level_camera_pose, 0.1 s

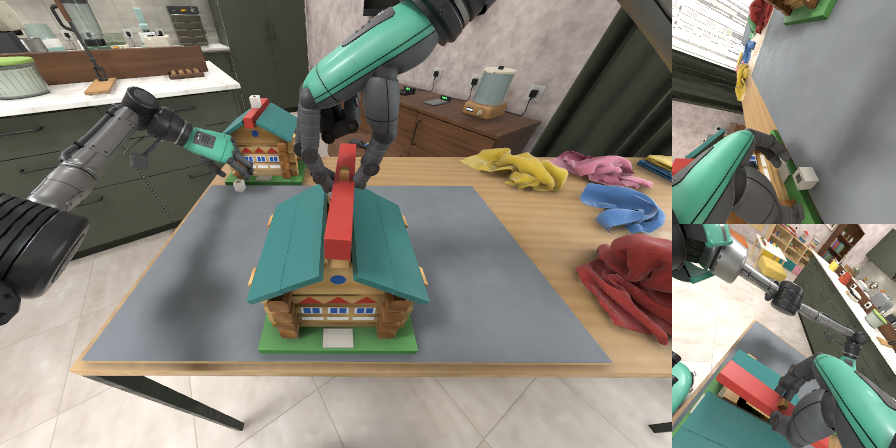R 9 126 210, 1 100 1, -100 1 7, 17, tips 15 31 124, 23 63 125, 7 63 125, -10 43 56, -22 41 51. L -277 315 539, 4 89 45, -100 0 10, 54, tips 15 -12 124, 24 -81 125, 6 -81 125, -10 -40 66, -22 -39 60. Base. Head 0 29. Camera 377, 0 68 73, 100 0 0
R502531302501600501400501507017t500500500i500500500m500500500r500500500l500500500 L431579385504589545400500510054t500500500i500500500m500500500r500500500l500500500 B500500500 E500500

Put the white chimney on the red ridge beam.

R501536302500600500400500500002t501518494i499490497m499490496l501499501 Li500499500r500500499 E499500
